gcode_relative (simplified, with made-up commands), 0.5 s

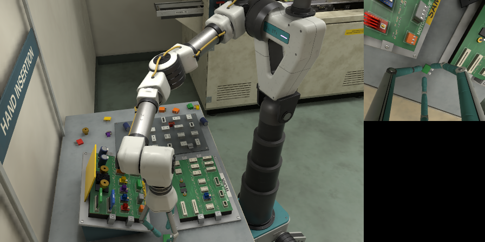R 553 208 27, 0 0 -100, -93 38 0, 32, tips 0 -13 199, 23 13 199, -23 13 200. Base. Camera 757 748 892, -35 -71 -61, -89 45 -1

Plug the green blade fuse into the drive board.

G91 G1 X-0.5 Y1.4 Z-16.0 A0.2 B0.5 C0.0 S31.9
